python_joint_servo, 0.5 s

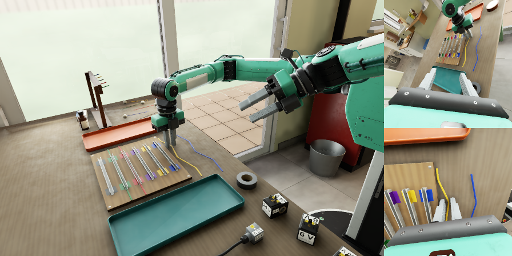R joints 76 76 -74 91 87 -92 -73, 551 -564 14, 0 1 -100, -100 4 0, 14. L joints 127 -2 -105 107 -124 46 34, 492 -258 219, 59 -61 -53, -69 -4 -72, 60. Torso joints 494. Camera 949 102 476, -53 -71 -46, -78 62 -5
right.servo_j([1.325, 1.325, -1.291, 1.582, 1.514, -1.609, -1.280])
right.gripper.move(0.014)
left.servo_j([2.210, -0.039, -1.832, 1.869, -2.166, 0.803, 0.591])
left.gripper.move(0.060)
torso.move(0.494)

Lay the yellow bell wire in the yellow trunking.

right.servo_j([1.319, 1.331, -1.289, 1.565, 1.515, -1.604, -1.342])
left.servo_j([2.210, -0.041, -1.832, 1.868, -2.166, 0.803, 0.590])
